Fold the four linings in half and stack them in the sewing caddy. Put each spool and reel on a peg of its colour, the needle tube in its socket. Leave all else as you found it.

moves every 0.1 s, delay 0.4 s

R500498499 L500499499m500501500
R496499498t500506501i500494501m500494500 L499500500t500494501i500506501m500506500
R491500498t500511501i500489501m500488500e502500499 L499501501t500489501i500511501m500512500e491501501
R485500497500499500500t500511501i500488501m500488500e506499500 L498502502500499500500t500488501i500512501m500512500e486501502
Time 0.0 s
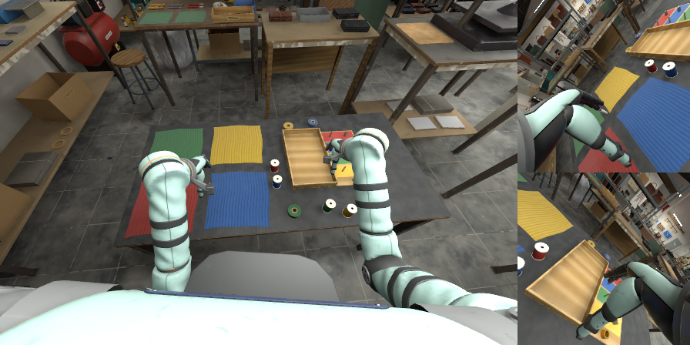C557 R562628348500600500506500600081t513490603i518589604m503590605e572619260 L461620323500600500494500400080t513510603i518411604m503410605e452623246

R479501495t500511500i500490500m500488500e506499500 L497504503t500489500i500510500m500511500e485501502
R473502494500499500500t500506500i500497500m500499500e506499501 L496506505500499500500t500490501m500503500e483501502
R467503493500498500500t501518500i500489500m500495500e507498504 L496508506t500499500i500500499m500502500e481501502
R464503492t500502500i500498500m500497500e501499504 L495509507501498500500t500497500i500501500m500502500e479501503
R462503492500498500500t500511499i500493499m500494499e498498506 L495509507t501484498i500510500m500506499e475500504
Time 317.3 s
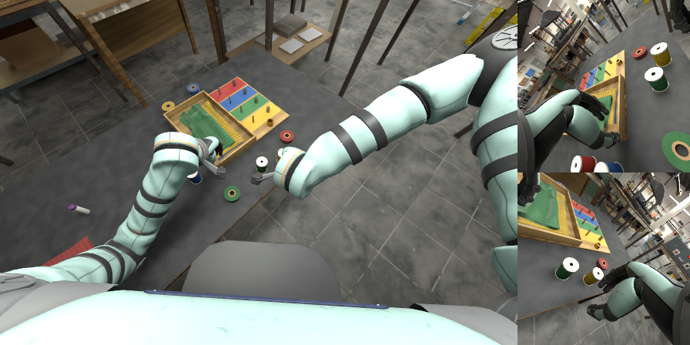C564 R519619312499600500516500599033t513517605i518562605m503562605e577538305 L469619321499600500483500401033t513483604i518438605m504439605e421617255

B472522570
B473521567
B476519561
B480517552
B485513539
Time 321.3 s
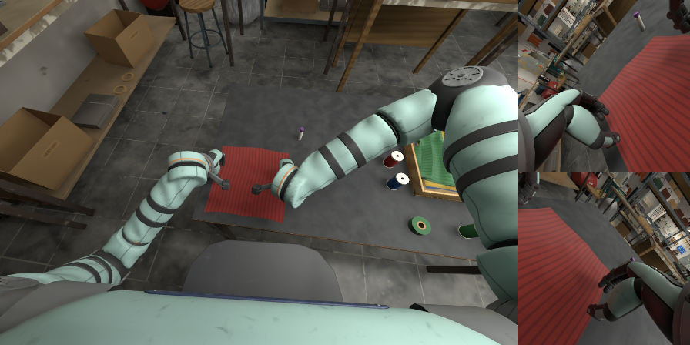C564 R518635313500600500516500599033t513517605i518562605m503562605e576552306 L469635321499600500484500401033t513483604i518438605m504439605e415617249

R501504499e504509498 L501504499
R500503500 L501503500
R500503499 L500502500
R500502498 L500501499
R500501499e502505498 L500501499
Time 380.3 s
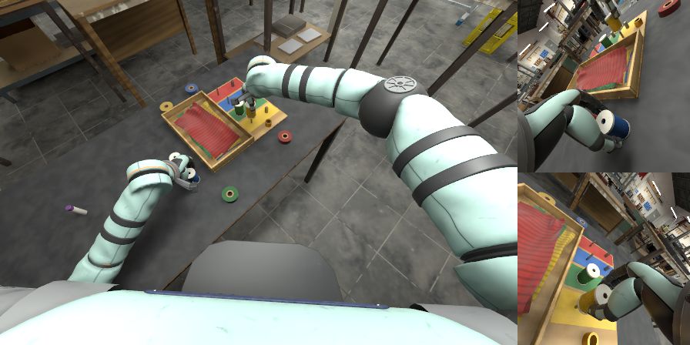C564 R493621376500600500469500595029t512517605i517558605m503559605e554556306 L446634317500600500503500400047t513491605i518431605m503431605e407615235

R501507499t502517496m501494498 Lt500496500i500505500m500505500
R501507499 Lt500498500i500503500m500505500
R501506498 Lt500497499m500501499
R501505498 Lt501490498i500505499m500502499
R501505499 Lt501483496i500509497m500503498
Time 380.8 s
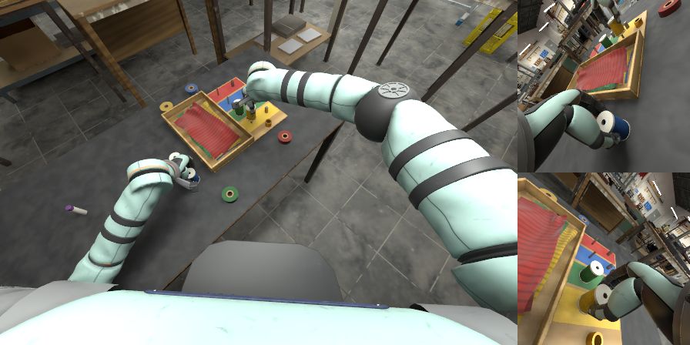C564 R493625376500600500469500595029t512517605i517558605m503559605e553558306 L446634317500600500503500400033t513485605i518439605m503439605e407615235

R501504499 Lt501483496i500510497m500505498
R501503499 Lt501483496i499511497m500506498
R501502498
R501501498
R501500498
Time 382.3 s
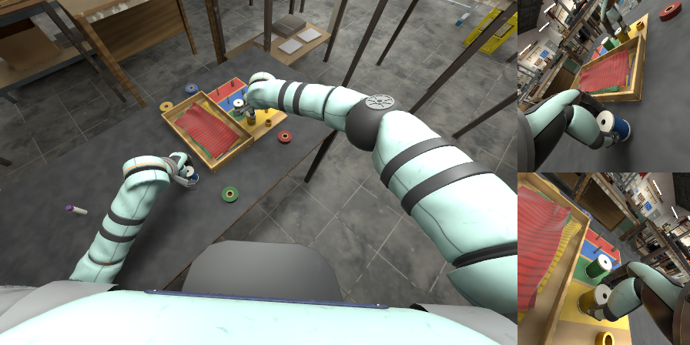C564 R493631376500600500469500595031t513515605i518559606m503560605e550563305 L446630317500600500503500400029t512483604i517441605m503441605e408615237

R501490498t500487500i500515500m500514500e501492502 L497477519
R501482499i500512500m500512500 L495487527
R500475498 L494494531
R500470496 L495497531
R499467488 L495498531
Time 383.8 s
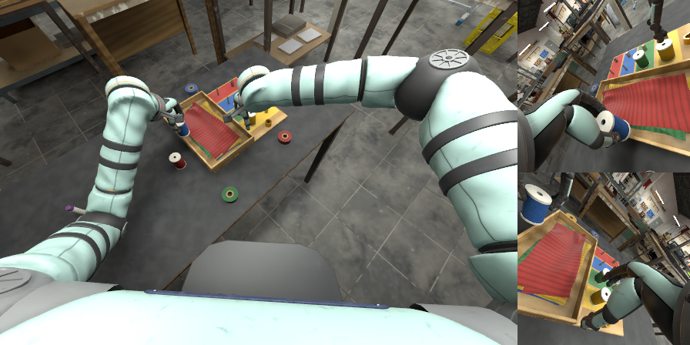C564 R488613354500600501462499592066t512500605i518579606m503579605e564547307 L439612351500600499503499400029t512483604i517441605m503441605e412607271

R492502457499493500500e496500500 L499498507
R492501457499493500500
R492502457500493500500 L501498500
R492505458500494500500
R493509461499496500500 L501498499
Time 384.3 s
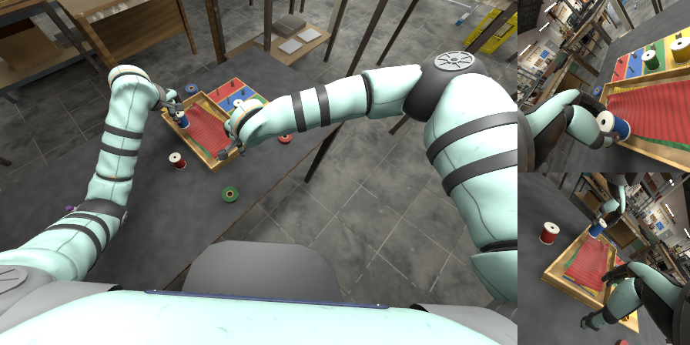C564 R483615331500600501449499586066t512500605i518579606m503579605e566548307 L438612359500600500503500400029t512483604i517441605m503441605e413604276

R495518470499497500500
R496525479e489520498
R498528488
R500528495
R501524498
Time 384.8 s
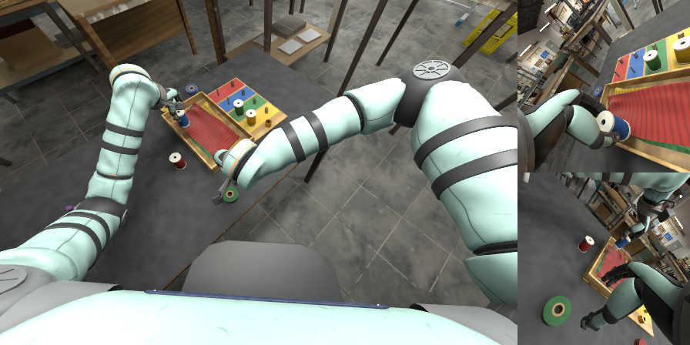C564 R478618308500600501440499580066t512500605i518579606m503579605e561551307 L438613360500600500503500400029t512483604i517441605m503441605e413604277

R502521499
R501517499
R501513499
R501510499
R501506499
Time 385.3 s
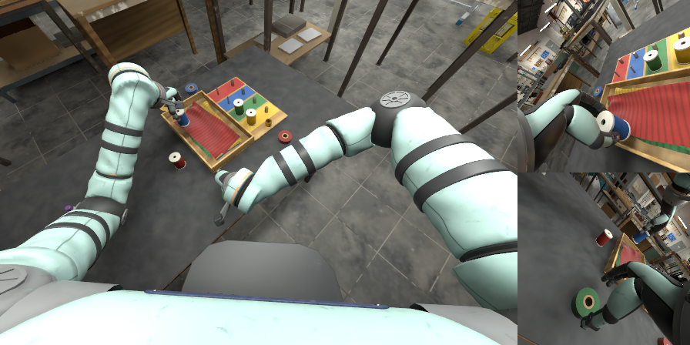C564 R477633302500600500439500579066t512500605i518579606m503579605e558562305 L438612360500600500503500400029t512483604i517441605m503441605e413603277

R501502499e498499500
R501500499
hold
hold
Rt500501500i500499500m500497500
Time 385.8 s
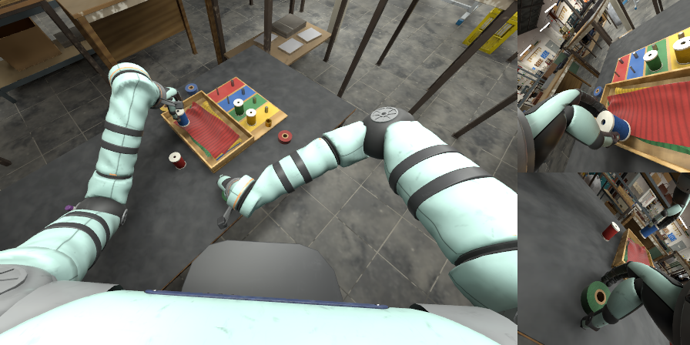C564 R477641302500600500439500579066t512500605i518579606m503579605e558568303 L438612360500600500503500400029t512483604i517441605m503441605e413603277

Rt500503500i500497500m500495500
hold
Rt500503500i500497500m500495500
Rt500503500i500497500m500495500
Rt500503500m500495500
Rt500503500i500497500m500495500
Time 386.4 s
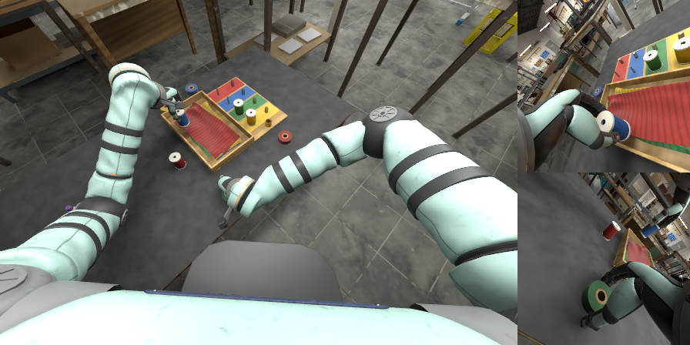C564 R477641302500600500439500579063t512501605i518577606m503576605e558568304 L438612360500600500503500400029t512483604i517441605m503441605e413603277

Rt500503500i500497500m500495500
Rt500503500i500497500m500495500
Rt500503500i500497500m500497500
Rt500498500i500496500m500500499
Ri500496500
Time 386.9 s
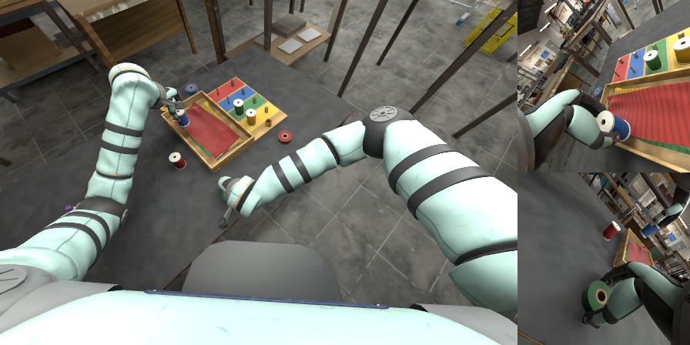C564 R477641302500600500439500579053t513505605i518573606m503569605e558568304 L438612360500600500503500400029t512483604i517441605m503441605e413603277

Ri500496500
Ri500495500
Rt500499500i500494500
Rt500501500i500498500
Rt501509500i500496499m500498500
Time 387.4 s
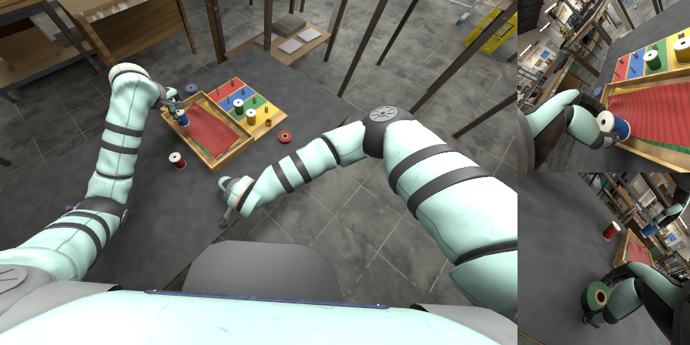C564 R477641302500600500439500579050t513505605i518567606m503567605e558568304 L438612360500600500503500400029t512483604i517441605m503441605e413603277

Rt501517499i500492498m500496499
Rt501517499i500490498m500495500
Rt501517498i499487497m500494499
hold
hold
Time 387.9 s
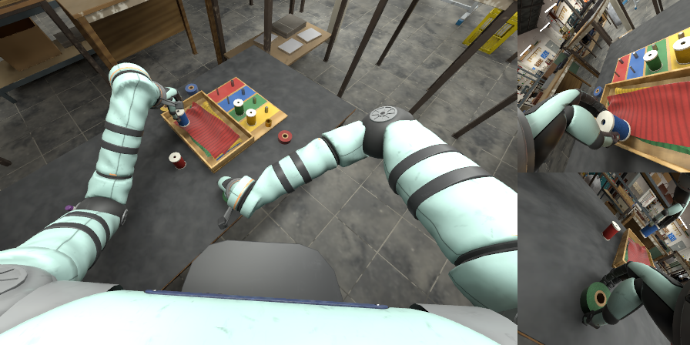C564 R477641302500600500439500579047t513505605i518564606m503565605e558568304 L438612360500600500503500400029t512483604i517441605m503441605e413603277

hold
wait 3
R501493499
R501487499
R500481499
R501477499
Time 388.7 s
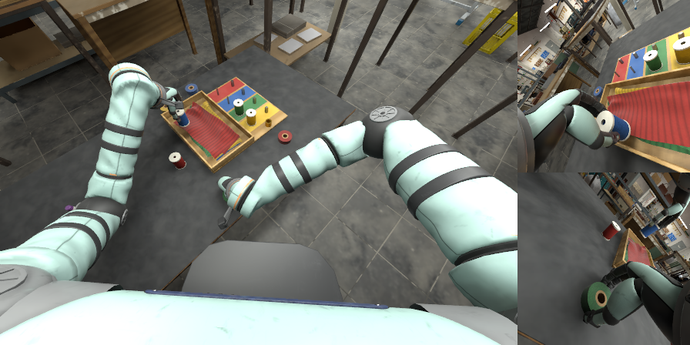C564 R477641302500600500439500579045t513506604i518563605m503564605e558568304 L438612360500600500503500400029t512483604i517441605m503441605e413603277

R501473499
R500471499e500478505
R500472499
R501475499
R501479499
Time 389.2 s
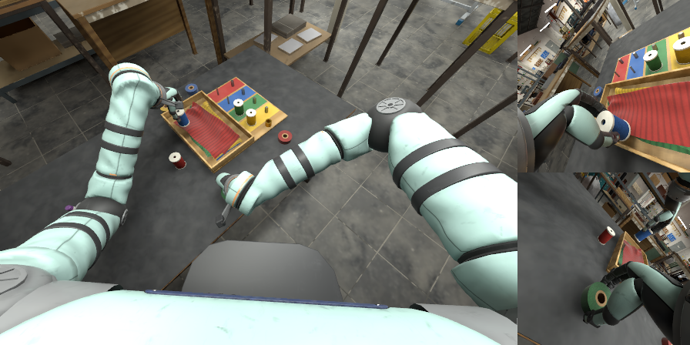C564 R477634302500600500439500579045t513506604i518563605m503564605e558563305 L438612360500600500503500400029t512483604i517441605m503441605e413603277

R501482500
R501489500
hold
hold
hold
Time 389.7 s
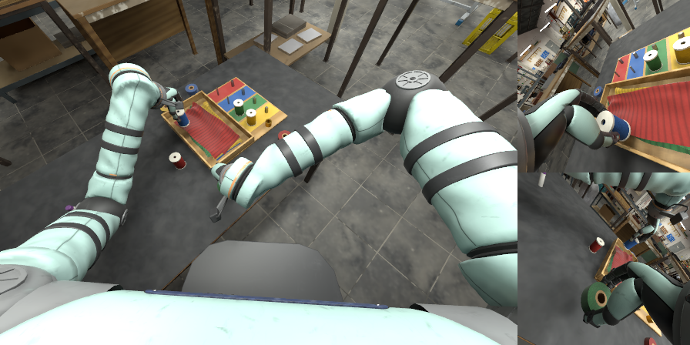C564 R477620302500600500439500579045t513506604i518563605m503564605e559553307 L438612360500600500503500400029t512483604i517441605m503441605e413603277

hold
hold
R500499499
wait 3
B502498501
B507492503
B515484506
R504499501500500500500 Lt500484497 B523476509
B530469512
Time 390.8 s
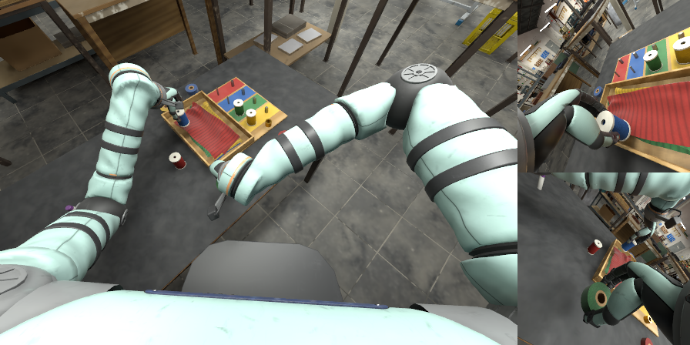C564 R477618302500600500439500579045t513506604i518563605m503564605e559551307 L438612360500600500503500400029t512483604i517441605m503441605e413603277

B536463515
B540458517
B543455518
Rt500518499i500488498m501495499 B545454518
B545454518
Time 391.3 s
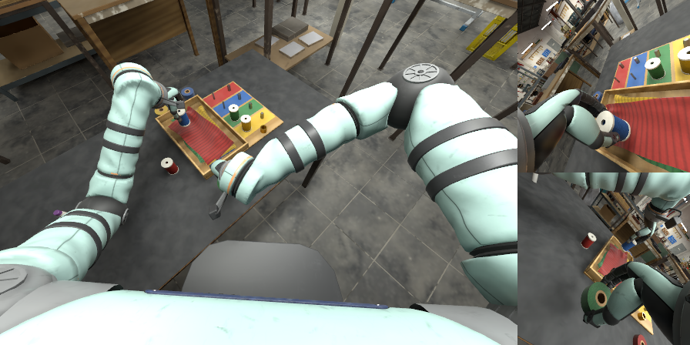C564 R478618303500600500439500579045t513506604i518563605m503564605e560552308 L439612361500600500503500400029t512483604i517441605m503441605e414603278

Lt502483496 B543456518
B540459517
B536463515
B530469512
B523476509
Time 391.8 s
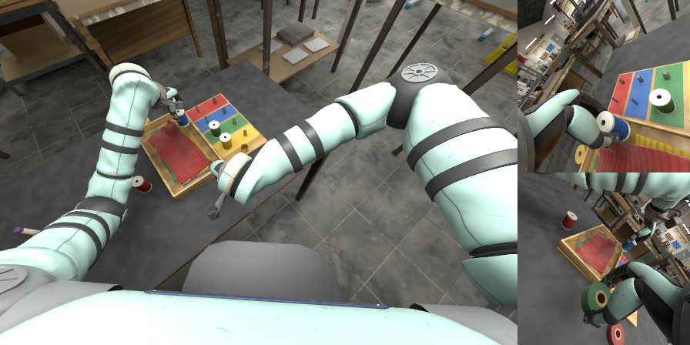C564 R477618303500600500439500579045t512506605i518563605m503564605e558551307 L438612360500600500503500400029t511483605i517441605m503441605e413603277

B515484506
Rt502518498m500494499 B508492503
hold
R498499498
hold
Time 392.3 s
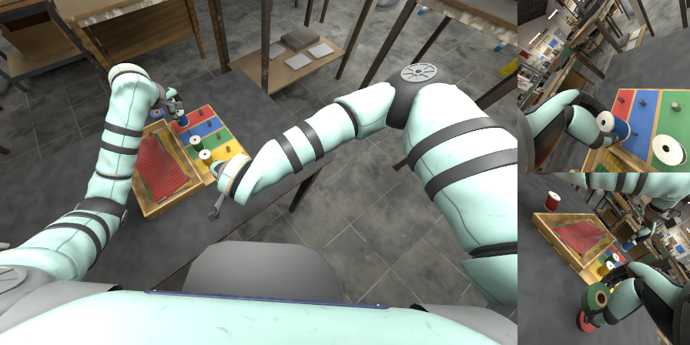C564 R476618302500600500439500579045t511506605i518563605m504564605e557551306 L437612359500600500503500400029t511483604i517441605m503441605e411603276

hold
hold
Rt503518498
Lt503483496m501505499
hold
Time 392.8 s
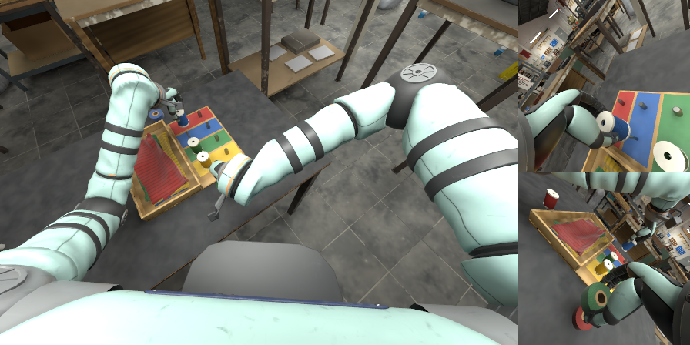C564 R477618302500600500439500579045t512506605i518563605m503564605e559551308 L438612360500600500503500400029t511483604i517441605m503441605e413604277

hold
L500502499
L499506498
L498509498
L498511498
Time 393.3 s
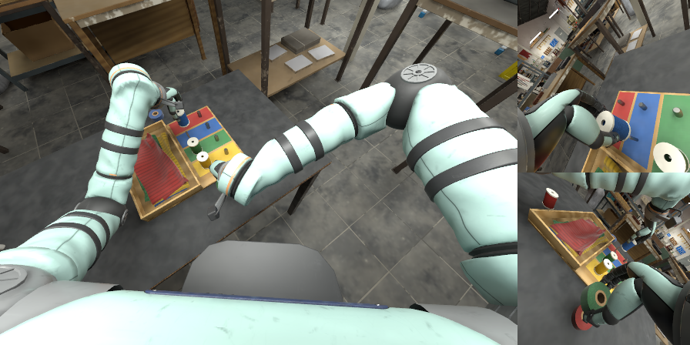C564 R477618302500600500439500579045t514506604i518563605m503564605e559551307 L438612360500600500503500400029t512483605i517441605m503441605e413603277

L498511498
L499509498
L501506498
Rt500518498 L501504499
L501501499
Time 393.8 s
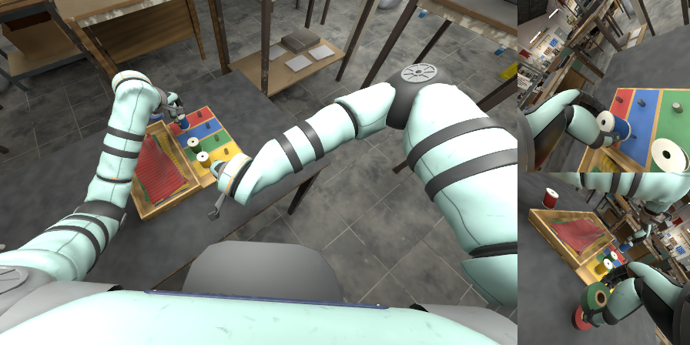C564 R477618302500600500439500579045t514506604i518563605m503564605e559551307 L437617360500600500503500400029t512483605i517441605m504441605e412605274

hold
hold
L500499499
L500501499
L500502499
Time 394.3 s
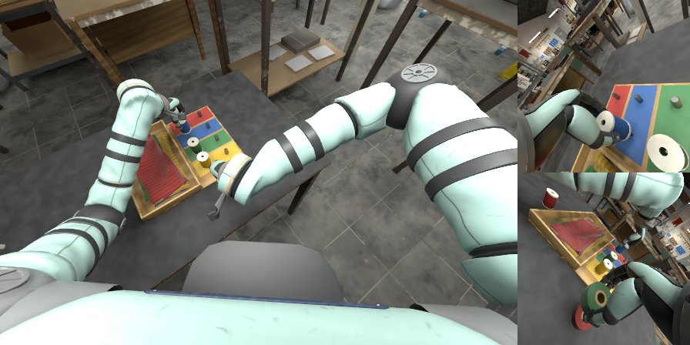C564 R477618302500600500439500579045t513506604i518563605m503564605e559551307 L436621360500600500503500400029t512483605i517441605m504441605e412606273

L501503499
L501504499
L500505499
L500506499
L501507498
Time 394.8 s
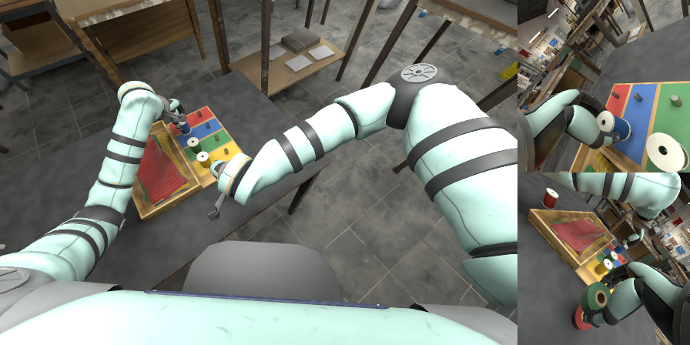C564 R477618302500600500439500579045t513506604i518563605m503564605e559551307 L436622360500600500503500400029t512483605i517441605m504441605e412606272

L501507498
L501506499
L501505499
L501504499
L501503499
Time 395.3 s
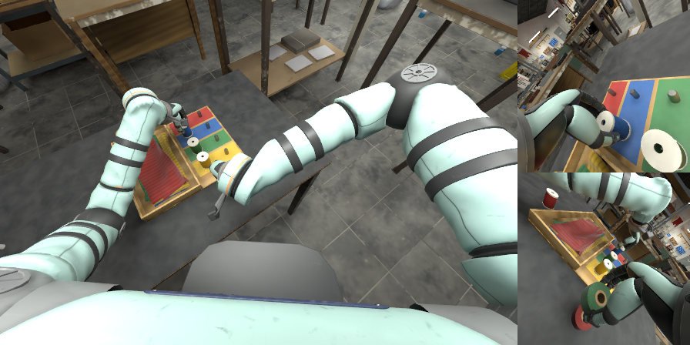C564 R477618302500600500439500579045t513506604i518563605m503564605e559551307 L436627359500600500503500400029t512483605i517441605m504441605e411607271

L501503499
L501502499
L500500499
L500499499
hold
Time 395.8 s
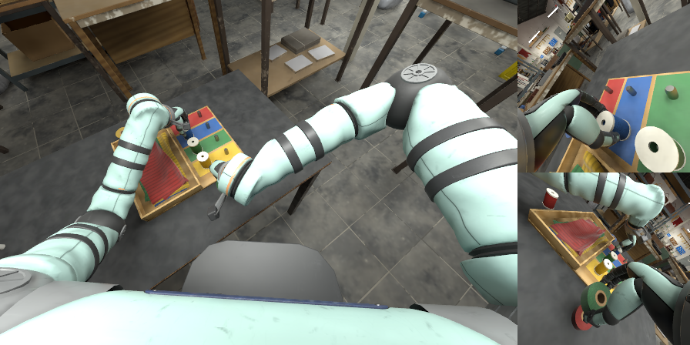C564 R477618302500600500439500579045t513506604i518563605m503564605e559551307 L436630359500600500503500400029t512483605i517441605m504441605e412607270

hold
L501499499t501491498i500505499m500503499
Lt500501500i500501500m500501500
Li500499500m500499500
Lt500501500i500498500m500498500
Lt500501500i500498500m500497500
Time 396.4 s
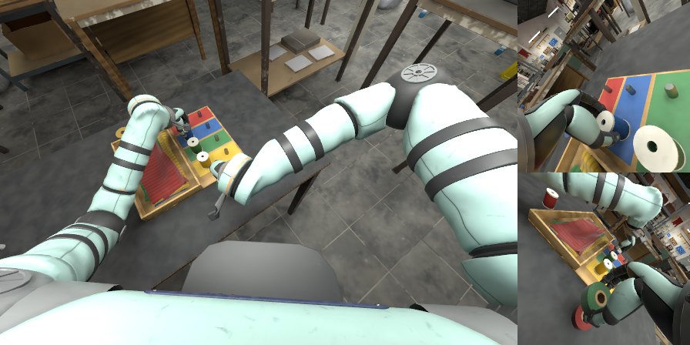C564 R477618302500600500439500579045t513506604i518563605m503564605e559551307 L436631359500600500503500400029t513483605i517441605m504441605e412608269

Lt500503500i500497500m500497500
Lt500508500i500492500m500492500
Lt500506500
hold
Lm500498500
hold
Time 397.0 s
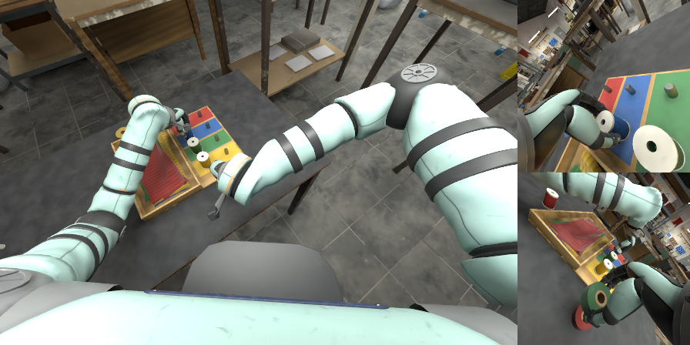C564 R477618302500600500439500579045t513506604i518563605m503564605e559551307 L436631359500600500503500400035t512486605i518438605m504438605e412608269

Rt502518499i498488498m501494498
hold
hold
hold
hold
hold
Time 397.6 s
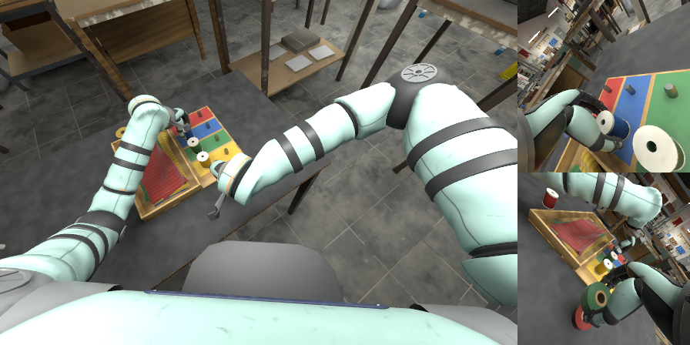C564 R477618302500600500439500579045t513506604i518563605m504564605e559551307 L436631359500600500503500400048t512491605i518431605m503431605e412608269

hold
L501495499
Rt500518498i500489498 L501489499
L500482499
L501476499
L500472498
L498468495
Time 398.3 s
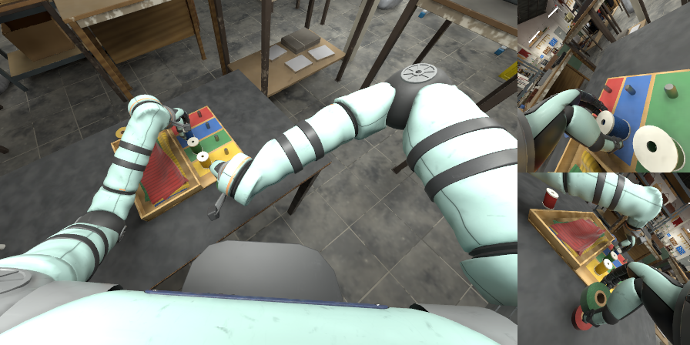C564 R477618302500600500439500579045t514506605i517563605m504563605e559551307 L436631359500600500503500400048t512491605i518431605m503431605e412608269

L493470488500499500500
L486476480500497500500
L481484474499494500500
L479493471499492500500
R500499502 L479498469500492501500
